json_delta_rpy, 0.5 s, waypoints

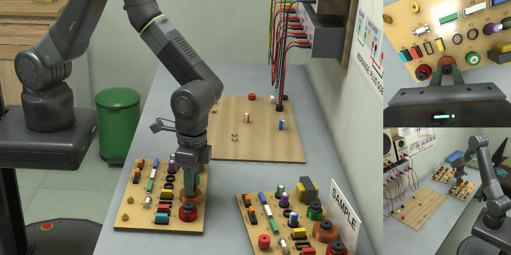R 499 -310 49, 0 0 -100, 21 98 0, 25. Base. Camera 565 -1333 735, -6 89 -46, 100 7 1

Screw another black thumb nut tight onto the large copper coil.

{"arm": {"position": {"x": 0.4, "y": 0.3, "z": 0.2}, "rotation": {"roll": 0.1, "pitch": 0.1, "yaw": 5.0}, "grip": 0.36}, "base": {"forward": -0.1, "left": 0.0, "turn_left": 0.0}}
